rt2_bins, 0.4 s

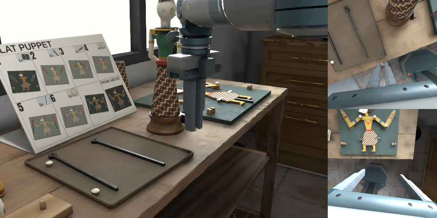R 416 -113 286, 0 0 -100, 0 -100 0, 128. L 386 503 98, -1 0 -100, -12 -99 0, 15. Base. Camera -25 1086 365, 62 -72 -31, -76 -65 0

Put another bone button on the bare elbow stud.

0 128 128 128 128 128 128 0 128 128 128 128 128 128 255 129 38 128
